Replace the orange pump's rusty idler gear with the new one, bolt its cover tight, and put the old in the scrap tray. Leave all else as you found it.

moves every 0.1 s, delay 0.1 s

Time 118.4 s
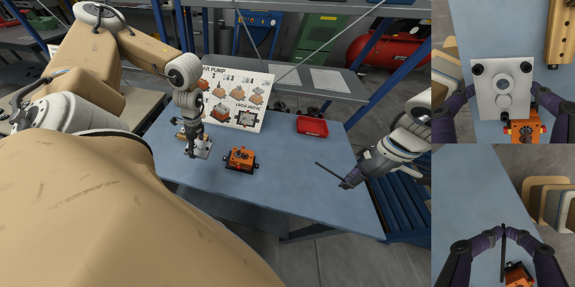C552 R597603293500600496425497434000t500493645i500509646e583521241 L479624337500600500527500596071t500544646i500457646e434531350 E546551

L500539498e505529504
L499532498e504523501
L499524498e504518500
L501512498
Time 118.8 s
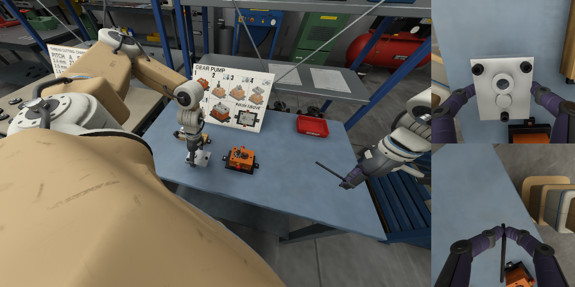C552 R596603292500600496425497434000t500493645i500509646e582520241 L478641336500600500527500596071t500544646i500457646e436542351 E546551

hold
hold
hold
L499497499
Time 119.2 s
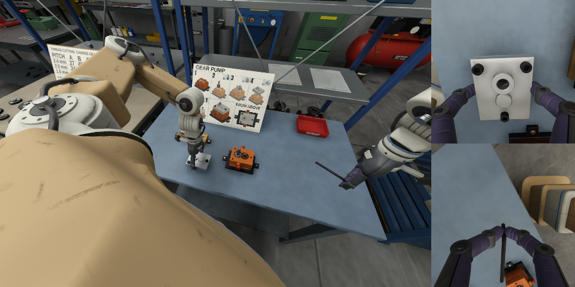C552 R596603292500600496425497434000t500493645i500509646e582520241 L478643337500600500527500596071t500544646i500457646e436543351 E546551

hold
L500498498
L501499498
L501500499
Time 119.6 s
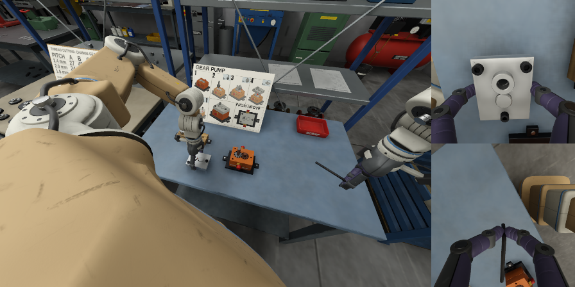C552 R596603292500600496425497434000t500493645i500509646e582520241 L478644336500600500527500596071t500544646i500457646e437543351 E546551

L500501499
Rt500523487i500462472 L500501498
L500500498
L500500498
